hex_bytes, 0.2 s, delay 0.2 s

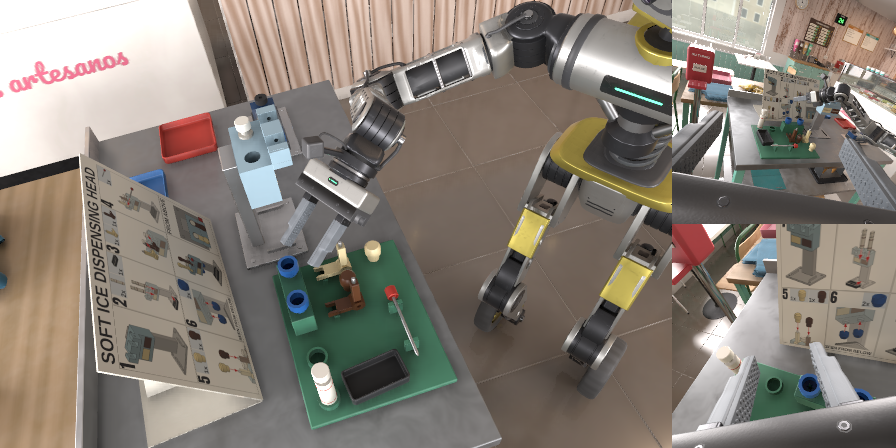R -115 611 449, -59 55 -60, -72 0 70, 48. L 517 438 274, -99 7 9, 8 -8 99, 110. Camera 833, -8 78 62, 99 11 0

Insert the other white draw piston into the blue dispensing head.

77D66B9968CC81D78A8F5800800800800800800000
